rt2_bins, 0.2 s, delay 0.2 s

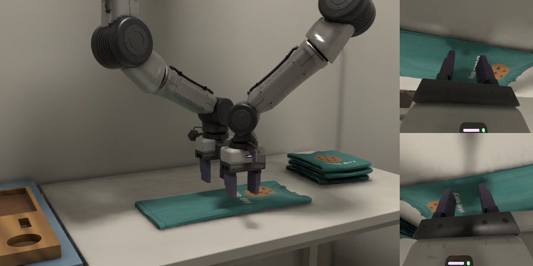R -72 -16 60, 0 0 -100, 0 100 0, 50. L 65 -15 59, 0 1 -100, 0 -100 -1, 45. Base. Camera -975 529 385, 89 -43 -18, -43 -90 0

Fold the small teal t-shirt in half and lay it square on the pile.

0 129 127 118 128 129 130 92 128 129 118 128 128 128 93 128 128 128
